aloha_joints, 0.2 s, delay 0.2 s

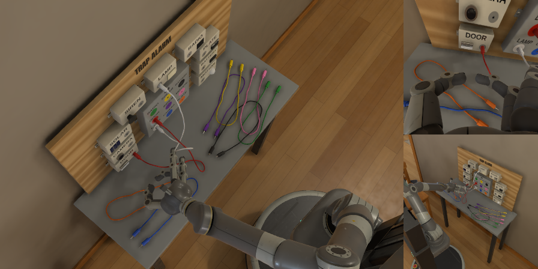R joints -100 39 -64 114 107 -10 30, 614 382 90, 86 6 -50, 14 -99 11, 18, tips 0 -21 158, 30 124 158, 0 20 160, -30 125 157. Torso joints 496. Base. Camera 237 573 1490, 26 -29 -92, -70 -71 3
[-1.745, 0.689, -1.122, 1.997, 1.859, -0.175, 0.528, 0.12, 0.000, -0.021, 0.158, 0.030, 0.124, 0.158, 0.000, 0.020, 0.160, -0.030, 0.125, 0.157, 0.496, 0.000, 0.000, 0.000]

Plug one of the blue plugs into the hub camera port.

[-1.616, 0.487, -0.874, 1.972, 2.087, -0.376, 0.263, 0.12, 0.000, -0.021, 0.158, 0.030, 0.126, 0.156, 0.000, 0.020, 0.160, -0.030, 0.125, 0.156, 0.496, 0.000, 0.000, 0.000]
